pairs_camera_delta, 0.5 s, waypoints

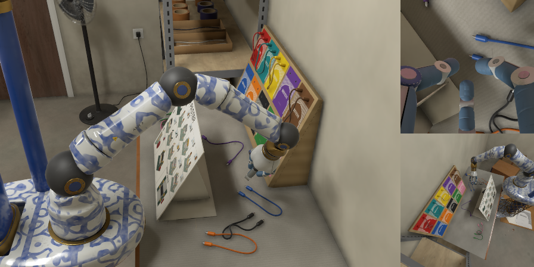R 173 123 1302, -23 46 86, 31 87 -39, 22, tips 0 -19 147, 17 10 147, -17 9 147. Base. Camera 963, -1 -82 -57

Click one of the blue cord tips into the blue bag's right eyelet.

position x=-4 y=+3 z=+2 rotation rx=+0.0 ry=+0.3 rz=+0.7 grip=-1 thumb thumb_x=+0 thumb_y=+0 thumb_z=+0 index index_x=+0 index_y=+0 index_z=+0 middle middle_x=+0 middle_y=+0 middle_z=+0 | base forward=+0 left=-12 turn_left=-0.1
